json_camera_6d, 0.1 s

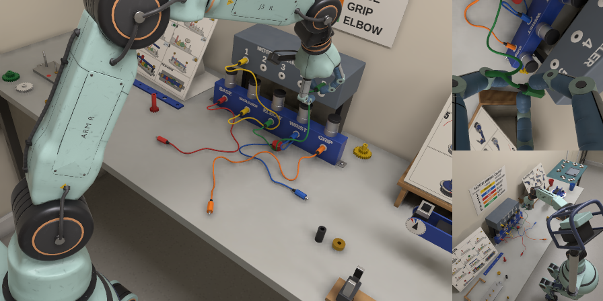R 213 -142 968, 21 48 85, 58 -77 29, 21, tips 0 -30 139, 13 3 139, -12 1 138. Base. Camera 729, 8 -77 -64
{"arm": {"position": [0.213, -0.142, 0.968], "rotation": [-0.790, -0.430, 0.437, 0.576, -0.765, 0.287], "gripper": 0.021, "thumb": [0.000, -0.030, 0.139], "index": [0.013, 0.003, 0.139], "middle": [-0.012, 0.001, 0.138]}, "base": [0.000, 0.000, 0.000]}

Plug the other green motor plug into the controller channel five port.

{"arm": {"position": [0.212, -0.140, 0.972], "rotation": [-0.793, -0.426, 0.436, 0.573, -0.766, 0.292], "gripper": 0.006, "thumb": [0.000, -0.029, 0.138], "index": [0.002, 0.001, 0.133], "middle": [-0.001, 0.000, 0.133]}, "base": [0.000, 0.000, 0.000]}
